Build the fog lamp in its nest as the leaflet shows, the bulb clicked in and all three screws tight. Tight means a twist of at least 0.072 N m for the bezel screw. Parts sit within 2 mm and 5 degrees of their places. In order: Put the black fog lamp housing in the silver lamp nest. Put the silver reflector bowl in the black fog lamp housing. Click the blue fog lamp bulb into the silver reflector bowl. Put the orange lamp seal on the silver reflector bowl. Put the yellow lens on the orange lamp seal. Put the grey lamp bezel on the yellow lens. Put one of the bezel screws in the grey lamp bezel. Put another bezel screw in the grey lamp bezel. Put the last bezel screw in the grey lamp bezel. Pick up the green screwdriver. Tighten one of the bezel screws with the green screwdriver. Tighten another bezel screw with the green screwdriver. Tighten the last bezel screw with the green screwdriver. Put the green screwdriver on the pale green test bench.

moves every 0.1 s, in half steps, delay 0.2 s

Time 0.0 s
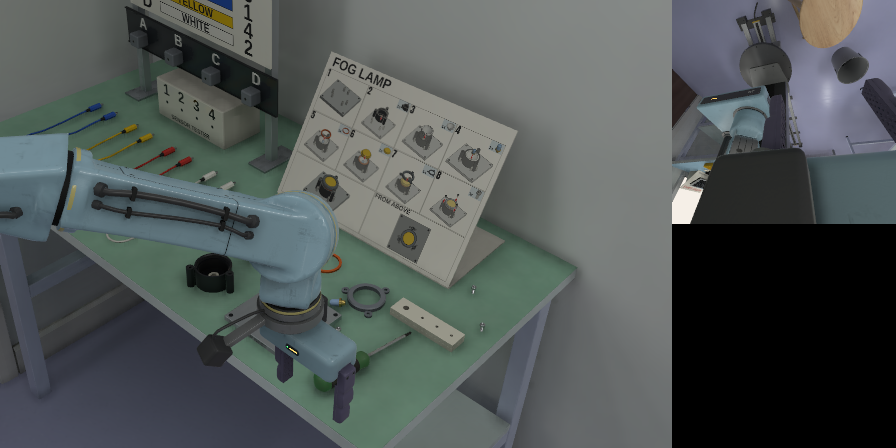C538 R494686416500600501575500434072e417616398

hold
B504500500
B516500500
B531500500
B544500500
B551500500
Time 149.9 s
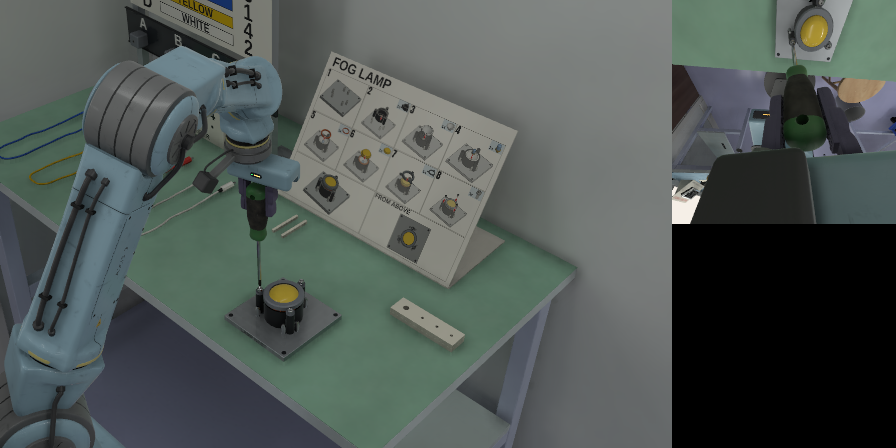C538 R474702519501600502595500468031e454622445

R503500486500398500500
R506500487500400500500
R510500489500398500500e534512481
R510500489500396500500e541516480
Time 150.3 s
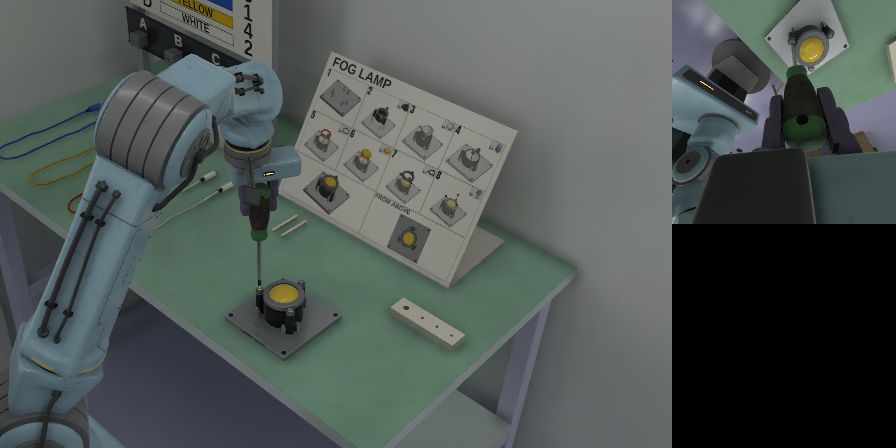C538 R474702516500600502590499544031e458622441

R513502491500396500500
R512504495500404500500
R507508499500442500500
R502512501500492500500
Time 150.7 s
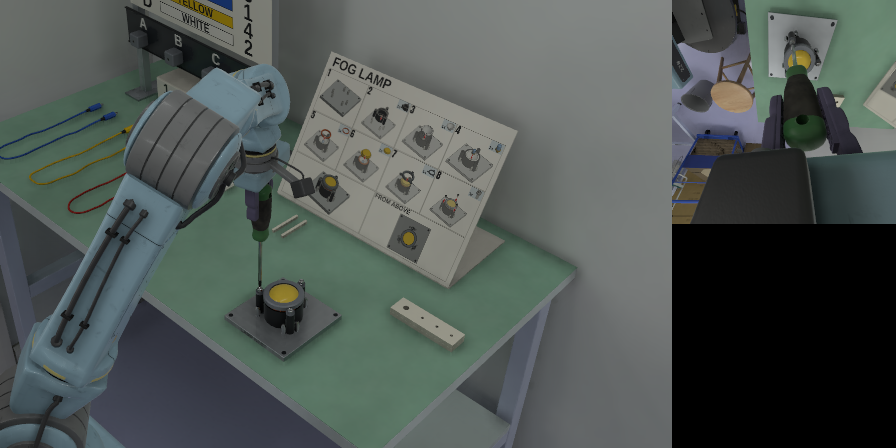C538 R477703513499600501532499595031e465625436

R493508501500546500500
R488502505500586500500
R488504507500602500500
R488504510500604500500
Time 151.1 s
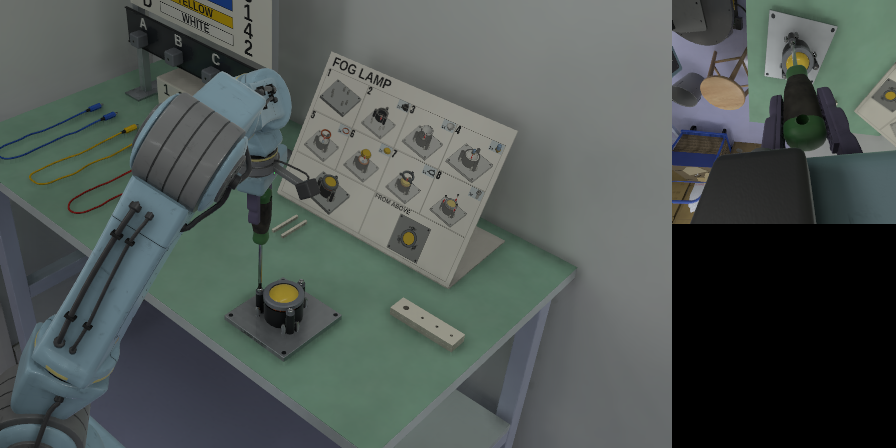C538 R476704514499600501539499592031e467626437

R489504513500604500500e473492518
R493504514500604500500e480496519
R497504516500606500500
R498504517500606500500
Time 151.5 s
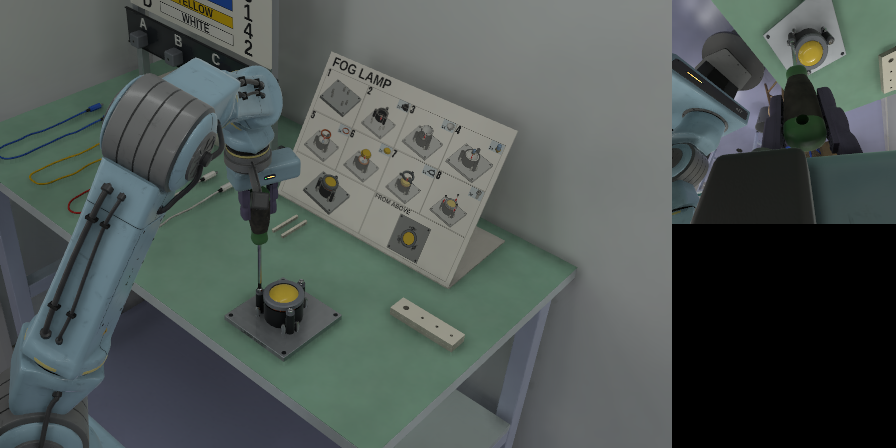C538 R474704516500600502593499537031e459623440

R503504517500604500500
R506504514502604501500
R509504513502606501500
R512504512500604500500e496504518
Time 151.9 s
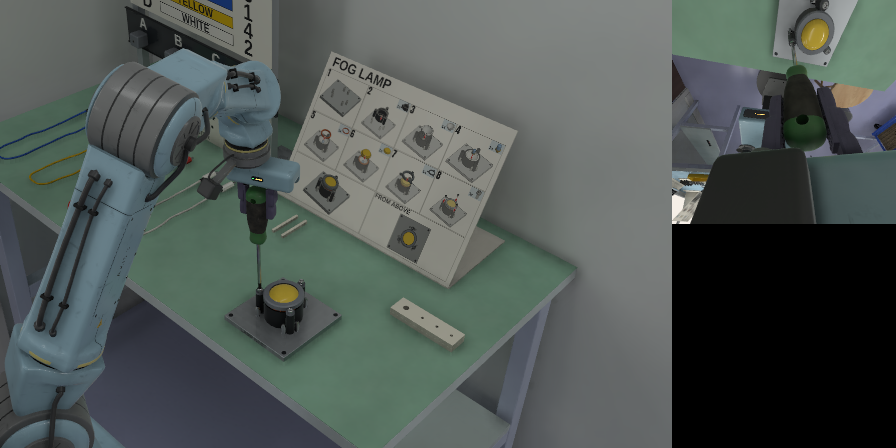C538 R474704519501600501591499459031e454622445

R513504511500604500500e498504517
R513504509500606500500e494502517
R513504504501608498500e490502515
R514504503501608498500e492502512
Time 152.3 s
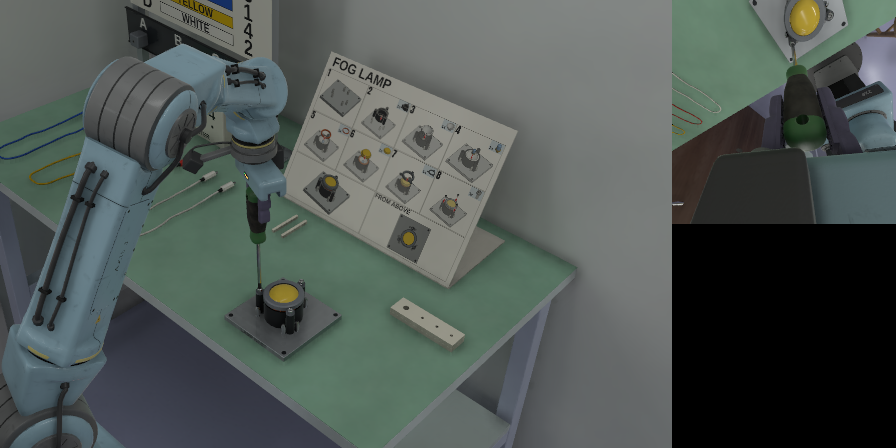C538 R476704522501600500535499406031e453623449

R517504497502610501500
R516504494502608501500
R514504494500608500500
R512504490500610500500
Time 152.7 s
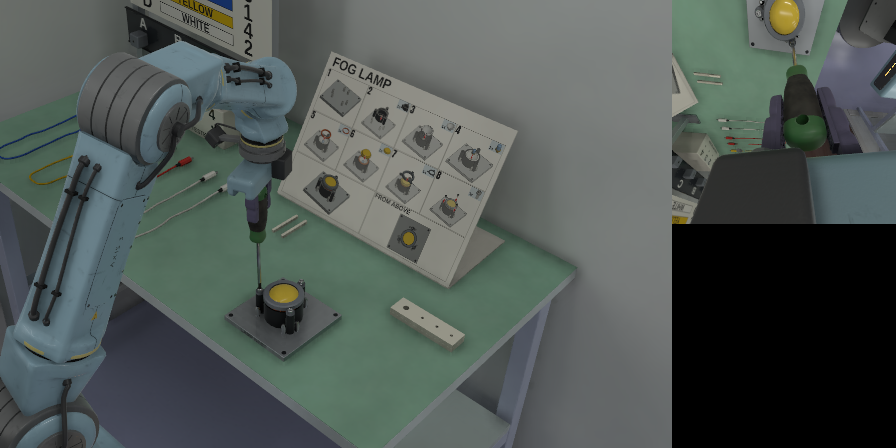C538 R480704521501600499455500411031e451623452

R508504488501612498500
R504504487501610498500
R504504487500606500500
R503504486502588501500
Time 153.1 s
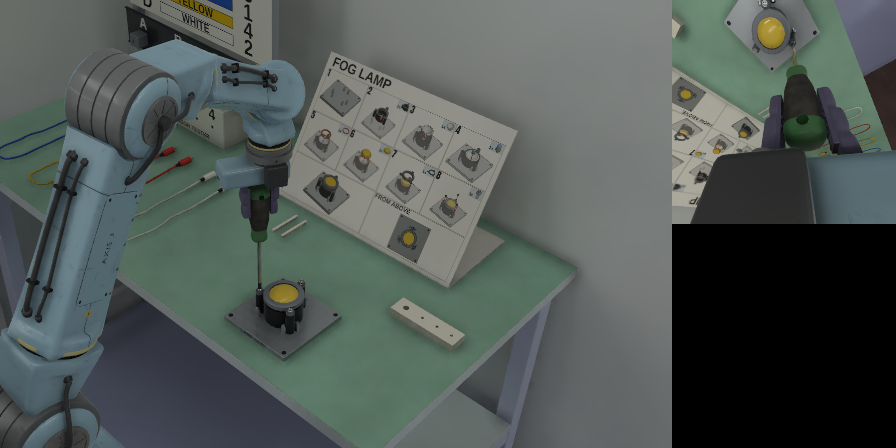C538 R482704519500600498404500474031e447622453

R496504494501548498500
hold
R500504500500502500500
hold
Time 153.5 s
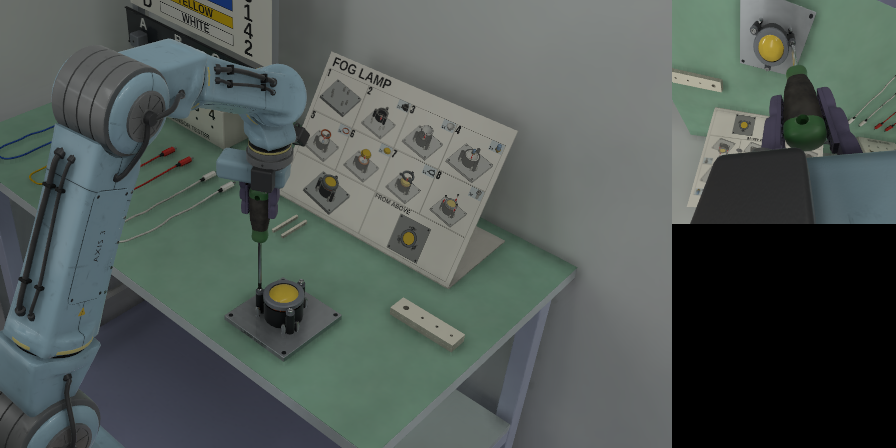C538 R482704517500600498403500524031e444621453

hold
R499498502500494500500
R500492504500480500500
R500488509500444500500e515502496
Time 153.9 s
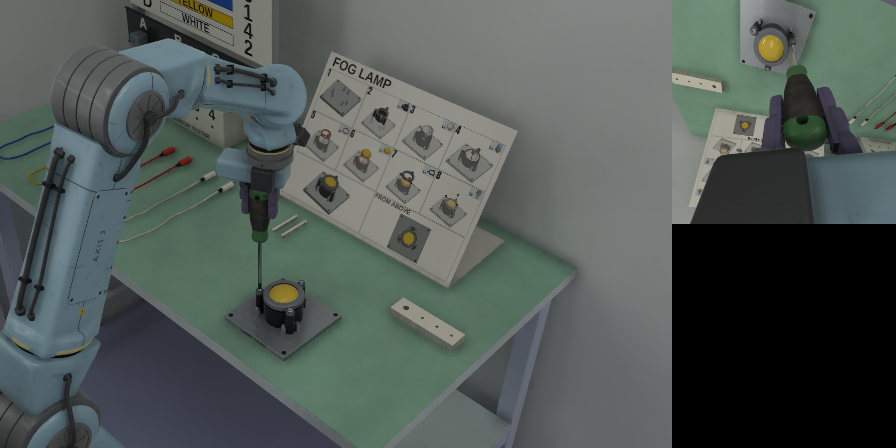C538 R482704517499600499403500524031e444621453

R502492514499410502500
R500498513499398502500
R491500513500394500500
R489500513500392500500
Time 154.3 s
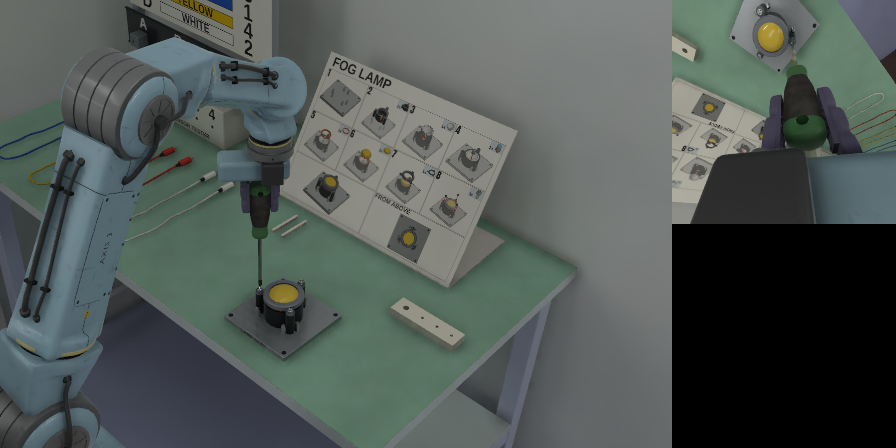C538 R482702519500600498403499474031e447622453

R489500508500394500500
R488500507500392500500
R485498504500394500500
R483500503498394499500e514502489
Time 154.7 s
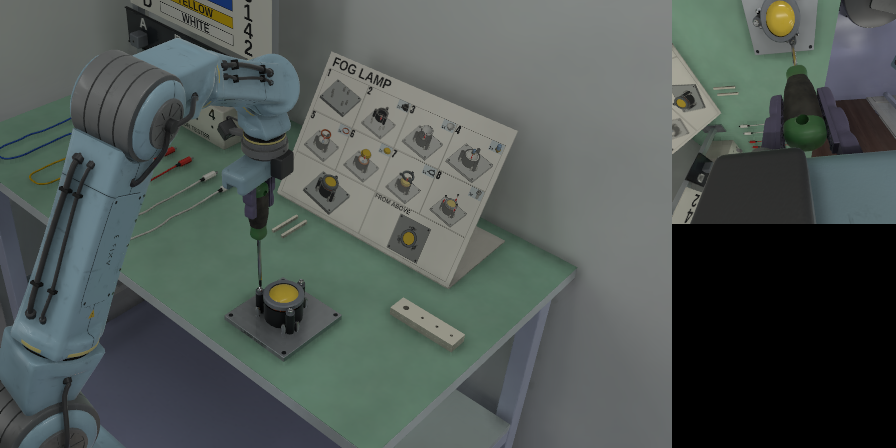C538 R480703521501600499453500412031e449622452

R483500498498392499500
R489500495499394502500
R489500495499398502500
R489500490500398500500
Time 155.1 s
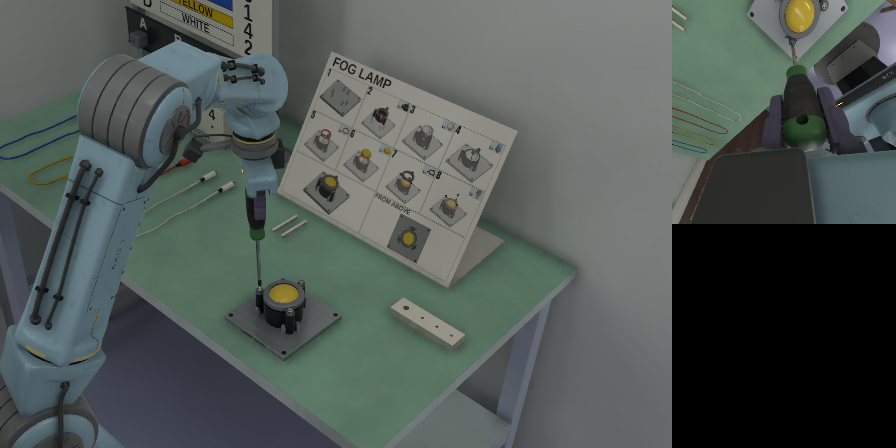C538 R476702522502600500533499405031e451622450

R490498488500398500500
R494498486500398500500
R496500485500398500500e516500477
R498500486500400500500
